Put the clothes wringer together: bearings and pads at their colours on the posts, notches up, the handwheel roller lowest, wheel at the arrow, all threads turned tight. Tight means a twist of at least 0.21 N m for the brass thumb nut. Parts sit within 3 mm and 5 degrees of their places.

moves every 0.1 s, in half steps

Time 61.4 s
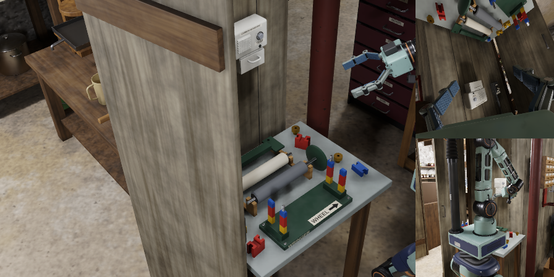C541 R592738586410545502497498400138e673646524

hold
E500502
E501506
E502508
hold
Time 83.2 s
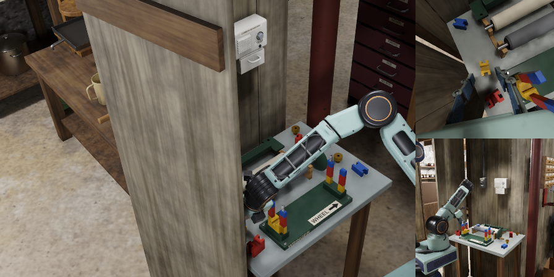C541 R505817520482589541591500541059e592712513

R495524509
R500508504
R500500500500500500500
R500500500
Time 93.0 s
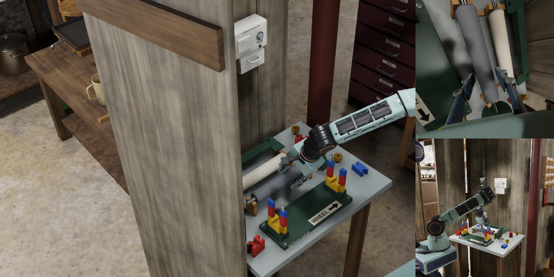C541 R547819567472589537448454572058e646723535

R499504502
hold
R500500500500500500460
R500500500500500500460
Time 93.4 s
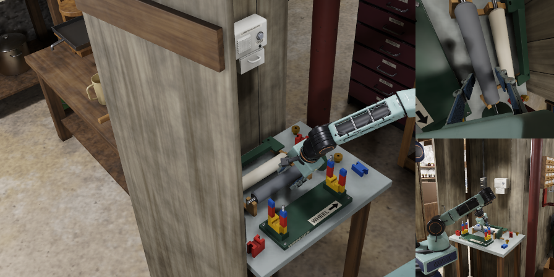C541 R547821567472588537448453572056e646723536

R500500500500500500460
R500500500500500500460
R501500498500500500490
R501500498500500500490
R501498498500500500490
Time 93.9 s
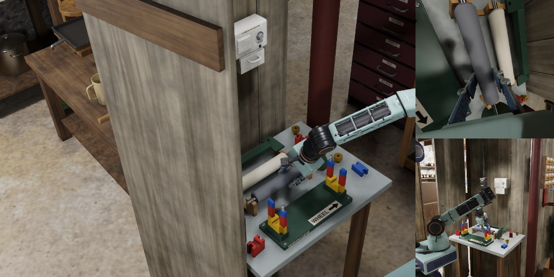C541 R547821567472588538448453571043e646723536

R500480500
R500458500
R499422502e513468480
R500398500e517462473
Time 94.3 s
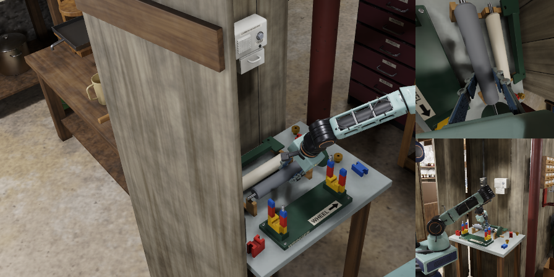C541 R547813567472589537448454572043e648719533

R503390499e518458469
R505392491e519458467
R519404474e528458463
R534420455
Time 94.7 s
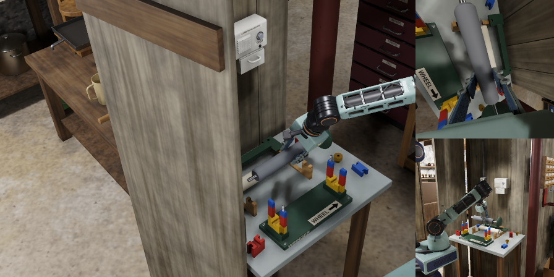C541 R549791565472589537448454572043e653710526

R549448436
R558474425e555470451
R560494421e557480456
R555504425e550486459
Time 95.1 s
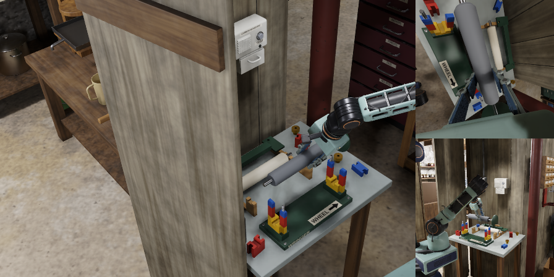C541 R560784549472588538448453571043e665703515

R537518450
R518526476
R506518494
R502504497
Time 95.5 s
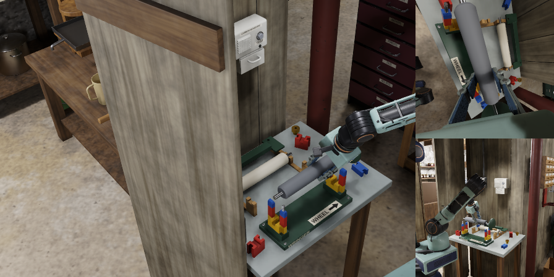C541 R566789542472588537448453572043e669703512

hold
hold
R501516498501500498500
R499540497
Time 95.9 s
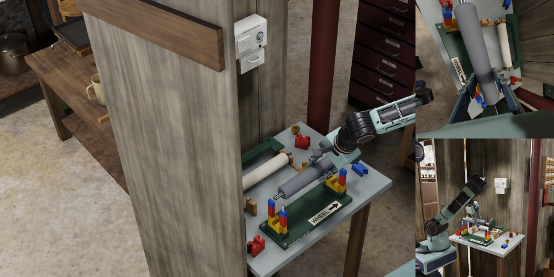C541 R566791542472589537448454572043e668702513

R499564497e472504517
R500572496e470512525
R502568497e475518528
R502554497
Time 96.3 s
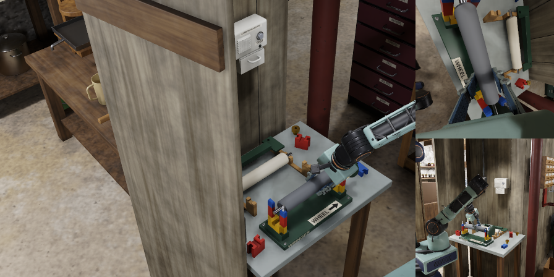C541 R565805542473589538448453571043e663705518

R502542497
R502534497
R501528498
R501526498
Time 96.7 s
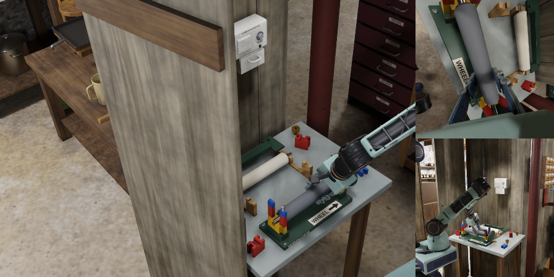C541 R565815542473589538448453571043e659708522

R501514498
hold
hold
R502500501501500498515
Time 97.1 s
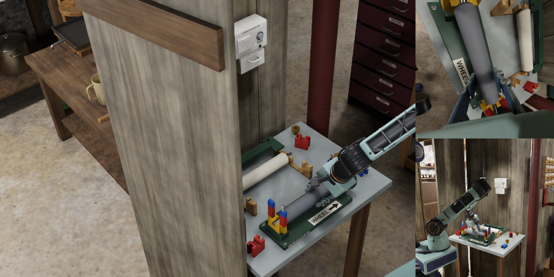C541 R565818542473589538448454571043e658709524

hold
R501500498500500500500
hold
hold
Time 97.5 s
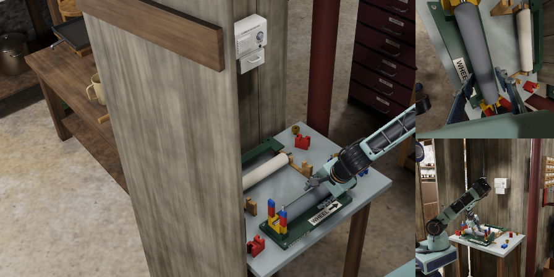C541 R565818542473588538447453571058e658709523

hold
R500498500
R505484496
R509466489e520480477
R510438487497508505500e535474462
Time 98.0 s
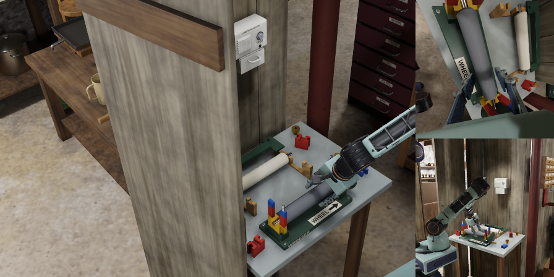C541 R566814541473588538448453571058e660707521

R507416492493516508500e546472455
R504402497490518510500
R499398502489520512500
R499400513487526516500
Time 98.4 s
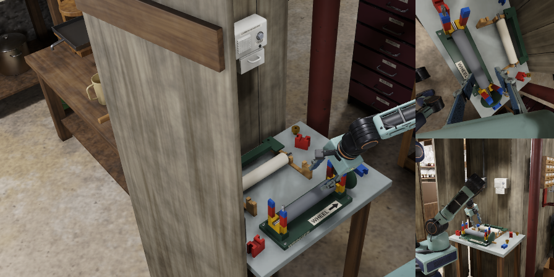C541 R567791540470589536464455582058e670702511

R502406529484530516500e539510487
R505438558482532520500
R506480584480534519500
R506518595482530515500
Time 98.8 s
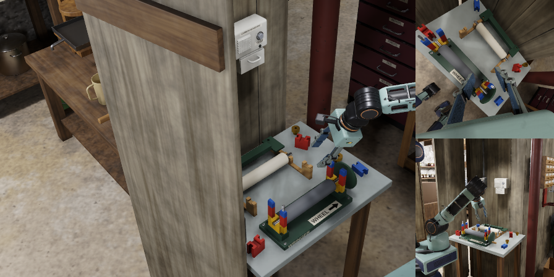C541 R568781554466589531491464593058e676705511

R507538593488526514500
R509548590489524512500e503544540
R508550592489522512500
R508552592489522512500
